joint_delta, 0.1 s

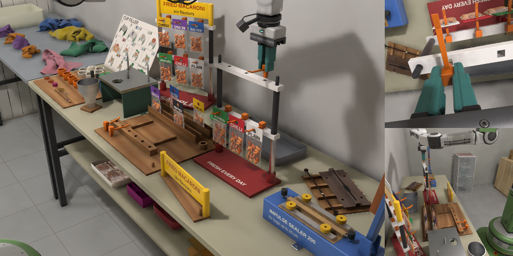R joints -10 82 82 74 -80 -96 -75, 822 -276 390, 0 0 -100, -20 98 0, 16. Torso joints 593. Base. Camera 41 -1386 882, 39 80 -46, 90 -44 -2

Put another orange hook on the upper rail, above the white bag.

R499500506502498505499484
